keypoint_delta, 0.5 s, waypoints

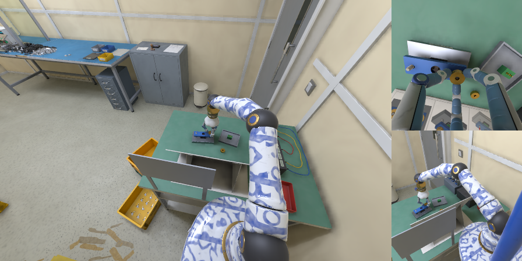R 98 695 596, 0 100 0, 92 0 -39, 26, tips 0 -21 147, 19 12 147, -18 10 147. Base. Head 11 49. Camera 767, 0 75 66, 100 0 0

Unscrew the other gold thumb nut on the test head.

R500500500520500464479500535t500512494i481487489m518491491 B500500500
